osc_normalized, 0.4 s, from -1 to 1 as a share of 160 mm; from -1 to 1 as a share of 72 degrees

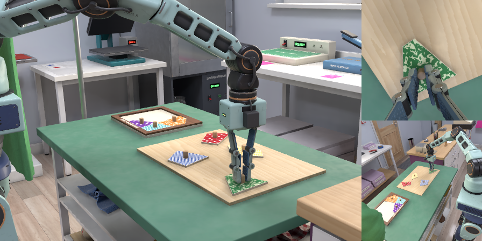R 533 -368 41, -1 1 -100, 98 -20 -1, 14. Base. Camera -133 -1168 477, 51 82 -28, 84 -54 -4

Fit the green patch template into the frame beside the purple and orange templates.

[0.002, 0.009, 0.100, -0.003, 0.001, -0.003, 0.99, 0.000, 0.000, 0.000]
